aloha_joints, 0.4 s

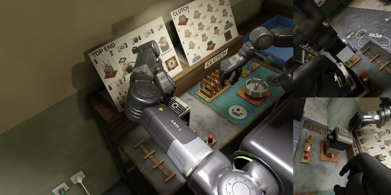R joints 85 80 -82 128 100 -57 -15, 341 -233 1090, 0 0 -100, 49 87 0, 13, tips 16 27 124, 16 66 126, 6 44 74, -10 40 66, -21 39 59. L joints 98 2 -107 49 131 -111 -139, 461 38 1081, 0 0 -100, 99 -12 0, 7, tips 19 -32 124, 16 -62 125, 6 -45 63, -10 -43 56, -22 -42 51. Torso joints 393. Base. Camera -42 435 1787, 58 -37 -72, -62 -78 -10
[1.706, 0.028, -1.874, 0.860, 2.279, -1.939, -2.421, 0.07, 0.019, -0.032, 0.124, 0.016, -0.062, 0.125, 0.006, -0.045, 0.063, -0.010, -0.043, 0.056, -0.022, -0.042, 0.051, 1.491, 1.392, -1.436, 2.242, 1.747, -0.996, -0.256, 0.13, 0.016, 0.027, 0.124, 0.016, 0.066, 0.126, 0.006, 0.044, 0.074, -0.010, 0.040, 0.066, -0.021, 0.039, 0.059, 0.393, 0.000, 0.000, 0.000]

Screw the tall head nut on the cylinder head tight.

[1.734, 0.345, -1.854, 1.210, 2.452, -1.374, -1.566, 0.10, 0.017, -0.030, 0.124, 0.015, -0.063, 0.125, 0.006, -0.043, 0.069, -0.010, -0.041, 0.061, -0.022, -0.040, 0.055, 1.491, 1.395, -1.436, 2.243, 1.748, -0.995, -0.258, 0.13, 0.015, 0.027, 0.124, 0.015, 0.066, 0.126, 0.006, 0.044, 0.075, -0.010, 0.040, 0.066, -0.021, 0.039, 0.059, 0.393, 0.000, 0.000, 0.000]
